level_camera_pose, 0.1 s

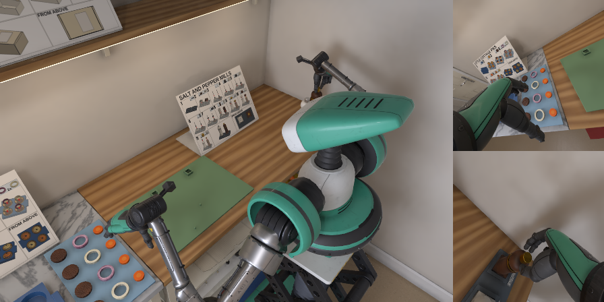R 461 851 1472, 1 100 -1, 55 0 84, 34, tips 15 23 124, 24 71 125, 7 72 125, -10 41 65, -22 40 58. L -263 798 555, 0 100 0, 88 0 -47, 96, tips 15 12 123, 21 -106 124, 4 -106 125, -13 -107 122, -28 -104 102. Base. Camera 1037, 0 65 76, 100 0 0
R615713618501600499555500584034t500500500i500500500m500500500r500500500l500500500 L434700389500600500588500453096t500500500i500500500m500500500r500500500l500500500 B500500500

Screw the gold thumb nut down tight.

R615712618501600499515500599034i500500501m500500499r500500502l501500501
